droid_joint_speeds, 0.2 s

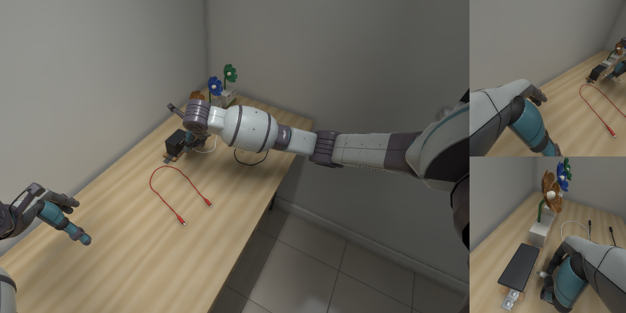R joints 56 33 -32 90 20 -103 121, 794 -332 44, 29 27 -92, -4 -95 -30, 0, tips 25 43 133, 27 68 135, 9 56 78. L joints 89 42 -70 83 89 -62 22, 804 132 180, -33 -33 -88, -90 38 20, 119, tips 22 14 152, 30 -130 154, 6 -130 154. Torso joints 495. Base. Camera 309 264 795, 31 -62 -72, -88 -48 4

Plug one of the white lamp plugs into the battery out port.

[0.03, -0.03, -0.01, -0.07, -0.03, 0.06, -0.01, 1.00, 0.000, 0.000, 0.000, 0.000, 0.000, 0.000, 0.000, 0.000, 0.000, 0.00, 0.00, 0.00, 0.00, 0.00, 0.00, 0.00, 0.00, 0.000, 0.000, 0.000, 0.000, 0.000, 0.000, 0.000, 0.000, 0.000, 0.000, 0.000, 0.000, 0.00]
